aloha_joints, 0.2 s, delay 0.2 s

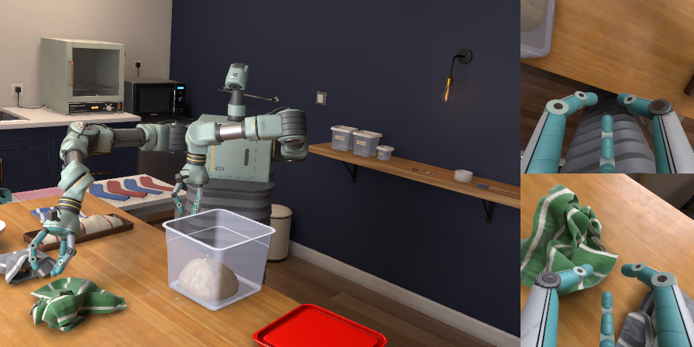R joints 99 48 -113 72 -118 53 -37, 713 -416 962, 60 -8 -80, -45 -86 -25, 48, tips 0 -32 147, 28 16 146, -28 16 147. L joints 113 -1 -99 104 -99 87 -7, 373 -111 1031, 5 -6 -100, 11 -99 7, 34, tips 0 25 147, 22 -12 147, -22 -13 146. Torso joints 365. Base. Camera 1942 76 1579, -97 1 -25, -1 100 9
[1.967, -0.023, -1.726, 1.813, -1.732, 1.520, -0.123, 0.24, 0.000, 0.025, 0.147, 0.022, -0.012, 0.147, -0.022, -0.013, 0.146, 1.722, 0.834, -1.979, 1.260, -2.055, 0.917, -0.646, 0.34, 0.000, -0.032, 0.147, 0.028, 0.016, 0.146, -0.028, 0.016, 0.147, 0.365, 0.000, 0.000, 0.000]

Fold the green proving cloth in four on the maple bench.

[1.967, -0.022, -1.726, 1.814, -1.732, 1.520, -0.122, 0.24, 0.000, 0.025, 0.147, 0.021, -0.013, 0.146, -0.021, -0.013, 0.146, 1.659, 0.807, -1.946, 1.127, -1.961, 0.839, -0.793, 0.35, 0.000, -0.033, 0.147, 0.028, 0.017, 0.146, -0.028, 0.017, 0.147, 0.365, 0.000, 0.000, 0.000]
